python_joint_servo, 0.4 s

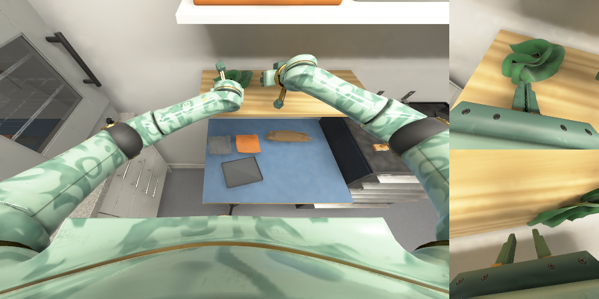R joints 64 37 -68 94 48 -67 -110, 634 -172 1229, 80 14 -59, -18 98 0, 34. L joints 59 7 -71 83 34 -93 97, 593 -9 1188, 80 0 -59, 0 -100 0, 2. Torso joints 561. Base. Head 0 58. Camera 86 0 1584, 53 0 -85, 0 -100 0
right.servo_j([1.111, 0.647, -1.181, 1.632, 0.833, -1.162, -1.928])
right.gripper.move(0.034)
left.servo_j([1.027, 0.114, -1.240, 1.445, 0.602, -1.625, 1.702])
left.gripper.move(0.002)
torso.move(0.561)
base.move(0.000, 0.000, 0.000)
head.move(-0.001, 1.013)

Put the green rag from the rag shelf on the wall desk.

right.servo_j([1.112, 0.622, -1.181, 1.618, 0.821, -1.188, -1.897])
left.servo_j([1.017, 0.248, -1.247, 1.664, 0.682, -1.631, 1.647])
left.gripper.move(0.000)
